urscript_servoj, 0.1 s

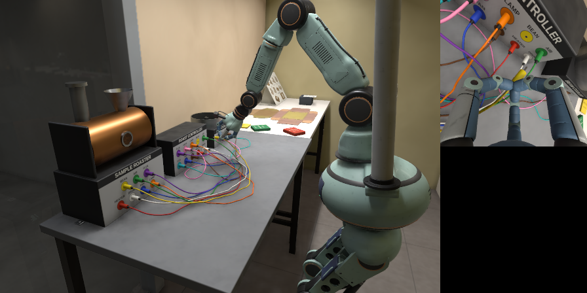R joints 12 28 122 -12 -15 83, 538 -110 121, 61 -9 -79, 9 -98 19, 1, tips 0 -9 133, 7 3 130, -7 6 134. Torso joints 287. Base. Camera 4 1033 534, 40 -85 -34, -91 -42 -1
servoj([0.2103, 0.4821, 2.1285, -0.2176, -0.2584, 1.4432])
rq_move(253)
set_thumb([0.000, -0.009, 0.133])
set_index([0.007, 0.003, 0.130])
set_middle([-0.007, 0.006, 0.134])
set_torso([0.287])
set_base([0.000, 0.000, 0.0000])

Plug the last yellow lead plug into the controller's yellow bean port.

servoj([0.1899, 0.5518, 2.0304, -0.3350, -0.2334, 1.4190])
rq_move(255)
set_thumb([0.000, -0.004, 0.129])
set_index([0.004, 0.002, 0.128])
set_middle([0.000, 0.000, 0.128])
set_base([0.000, 0.000, -0.0002])
